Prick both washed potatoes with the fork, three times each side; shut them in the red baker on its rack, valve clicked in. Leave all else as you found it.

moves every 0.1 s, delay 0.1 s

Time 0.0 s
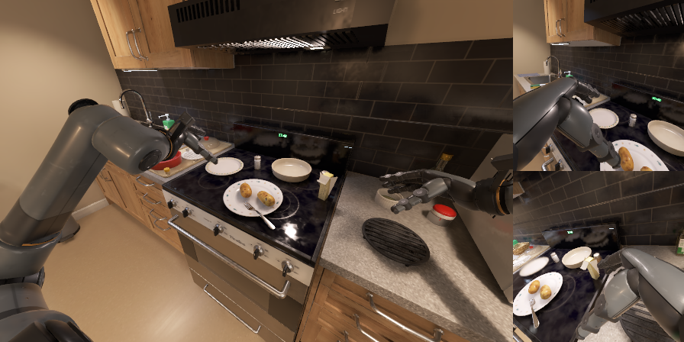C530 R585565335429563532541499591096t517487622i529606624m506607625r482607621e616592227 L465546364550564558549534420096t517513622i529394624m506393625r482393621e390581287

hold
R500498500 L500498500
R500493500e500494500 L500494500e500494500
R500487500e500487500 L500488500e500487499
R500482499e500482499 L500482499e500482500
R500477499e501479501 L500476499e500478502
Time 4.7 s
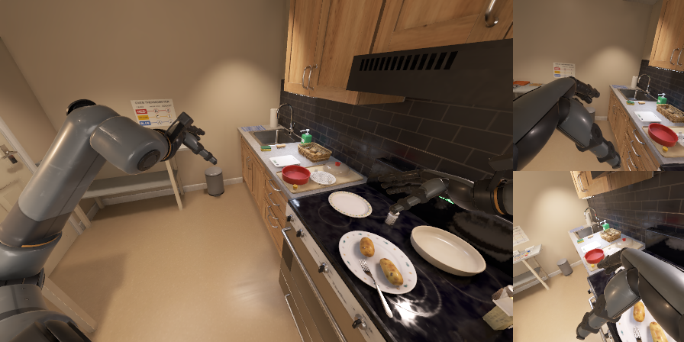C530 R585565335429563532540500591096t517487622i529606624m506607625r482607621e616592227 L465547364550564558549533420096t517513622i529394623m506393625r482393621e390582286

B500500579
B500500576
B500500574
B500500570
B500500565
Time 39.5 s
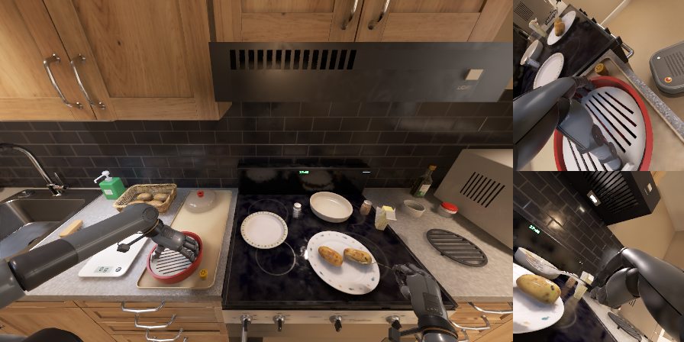C530 R613637326525558578521418554000t517542623i524555624m506553624r487551621e557632198 L424650348486599504401486499096t518518620i531378613m506377614r481387616e382576268

L498506501497500492500
L499503500
L500501500499500498500
hold
hold
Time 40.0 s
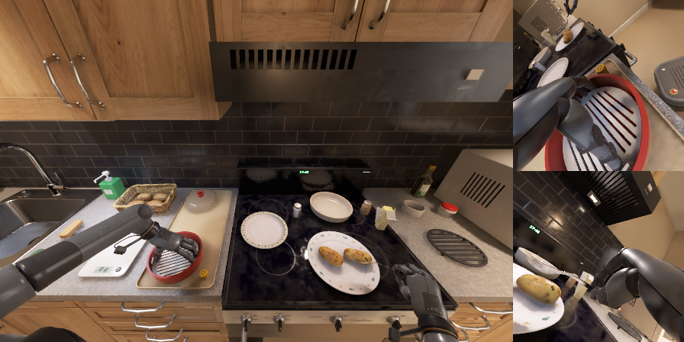C530 R613637326525558578521418554000t517542623i524555624m506553624r487551621e557632197 L424653348497600499400497500096t518518620i531378613m506377614r481387616e383581269

hold
hold
hold
hold
hold
hold
hold
hold
hold
hold
hold
hold
hold
hold
hold
hold
hold
hold
hold
hold
hold
hold
hold
hold
hold
hold
Rt506536480m500488493r500496498
Lt507535474
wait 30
Rt506535480i498476487r500497499
hold
hold
hold
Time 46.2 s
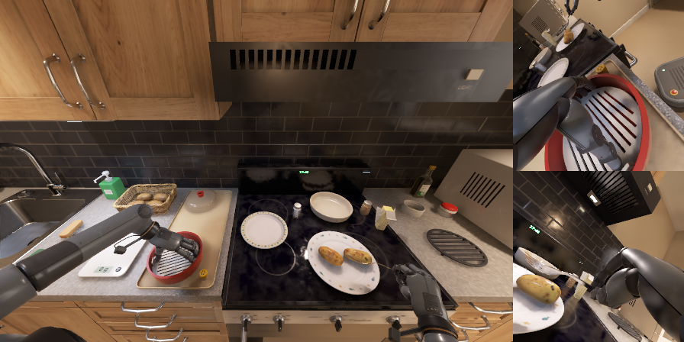C530 R613637326525558578521418554000t517541623i524555624m506553624r487551621e557632197 L424653348497600499400497500096t518518620i531378613m506377614r481387616e384581269

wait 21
Rt506535481r500495498
hold
hold
hold
hold
hold
hold
hold
hold
Lt499513493r499492496
Lt499510495i500503503m500501501
Lt499504498i499508507m500506504r499493497
Lt501498501i498514509m500511508r500499501
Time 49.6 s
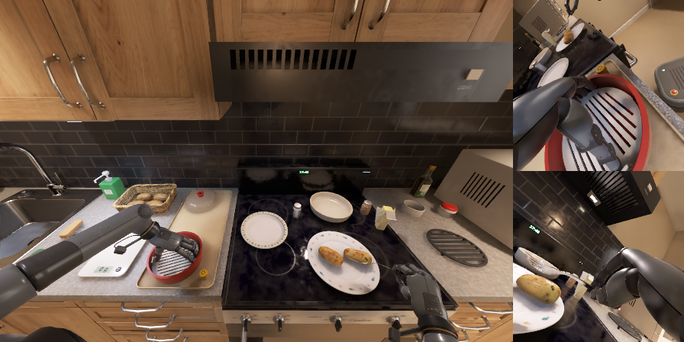C530 R613637326525558578521418554000t517541623i524555624m506553624r487551621e557632197 L424653348497600499400497500096t516519620i531378613m506377614r481388616e384581269

Lt501495502i498514508m500514509r500503503
Lt501495502m500511506r500503503
Lr501506504
L499501499m500507503
L499502499500500501500m500506502
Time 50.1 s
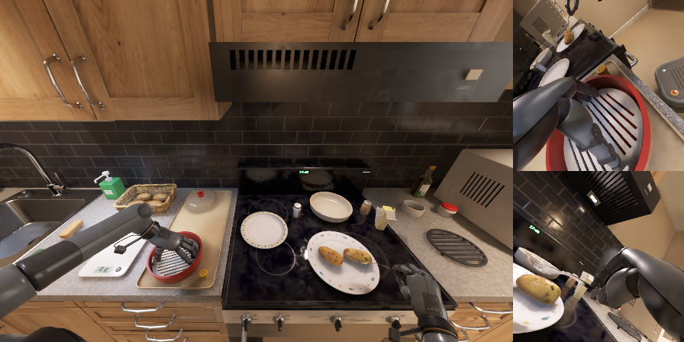C530 R613637326525558578521418554000t517541623i524555624m506553624r487551621e557632198 L424653348498600499400498500096t517513622i529393623m506390623r482390619e383581269

Lm500506502
hold
L499501500m500506501
L498497500m500506501
L498489500
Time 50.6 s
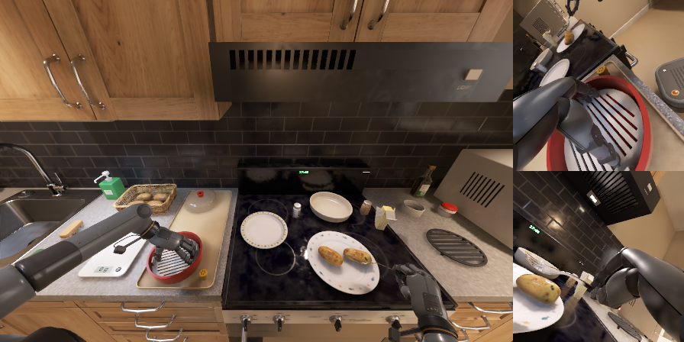C530 R613637326525558578521418554000t517541623i524555624m506553624r487551621e557632198 L424652348498600500400498500096t517512622i529394623m506394625r482393621e383581269

L500475500m500499500
L503464500t500490501i500503501m500502499r500504500e495484498
L509461502499499500500t500489501i499509501m500508499r501509500e496484501
R501499500500500499500 L517463506498497499500t500490501i499513501m500511499r501512500e499487508
R500496503500498497500 L530463512496495498500t500492501i499512500m500511500r501512500
